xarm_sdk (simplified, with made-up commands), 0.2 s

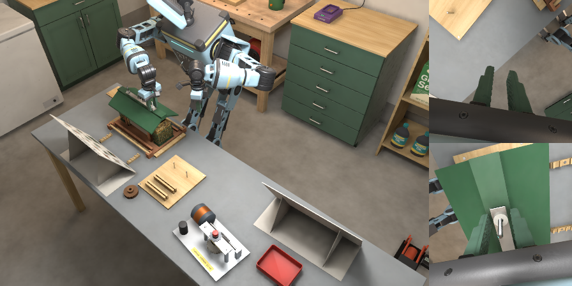R 482 104 229, 0 -1 -100, 100 2 0, 30. L 403 368 316, 0 0 -100, -84 -54 0, 20. Base. Camera 1304 1346 1440, -50 -49 -72, -68 73 -3
right.set_servo_cartesian([482.1, 104.0, 228.9, 179.8, 0.4, 90.9])
right.set_gripper_position(230)
left.set_servo_cartesian([402.5, 368.4, 316.4, -179.7, 0.1, -57.3])
left.set_gripper_position(155)
base.move(0.0, 0.0, 0.0)

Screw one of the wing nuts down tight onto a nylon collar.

right.set_servo_cartesian([482.1, 104.0, 249.9, 179.8, 0.4, 90.9])
base.move(0.1, 0.0, 0.0)
